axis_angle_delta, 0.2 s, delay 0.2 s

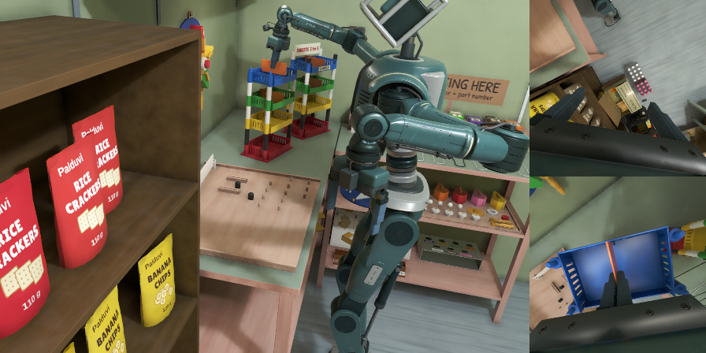R 517 -452 1208, 15 -5 -99, -32 -95 0, 2. L 121 558 1113, 1 0 -100, -79 61 -1, 110. Base. Camera 143 1417 1580, 18 -89 -42, -97 -23 7

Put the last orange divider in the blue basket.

right position: 0.0 0.0 -1.1; gripper: 0.0
left position: 0.0 0.0 0.0
base: 0.0 0.0 0.0
